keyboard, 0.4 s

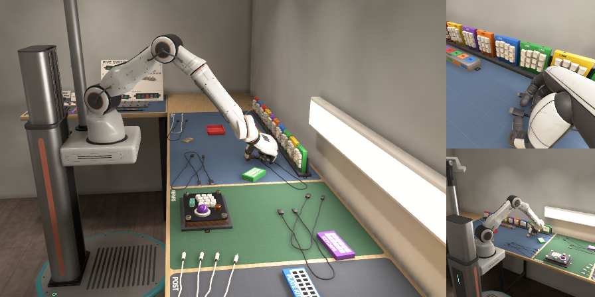R 156 661 1648, -17 86 48, 93 -2 37, 12, tips 25 43 154, 25 90 156, 9 61 105, -14 57 94, -30 56 85. Base. Camera 659, 0 35 94, 100 -1 0

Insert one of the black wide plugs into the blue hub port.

> r3 z2 index -1 1 0
